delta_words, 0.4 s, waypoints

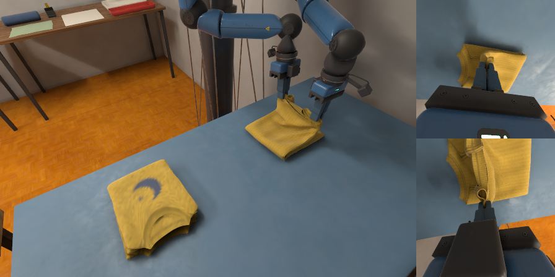R 247 468 687, 4 98 -19, -86 -6 -50, 4. L 325 467 557, -6 100 -3, -86 -7 -51, 7. Base. Camera 1362, -4 70 71, 100 5 0

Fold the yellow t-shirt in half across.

R right 14 down 29 away 8 tipleft 2 close 1 L right 13 down 29 away 8 tipnear 1 tipleft 1 open 1 B500500500
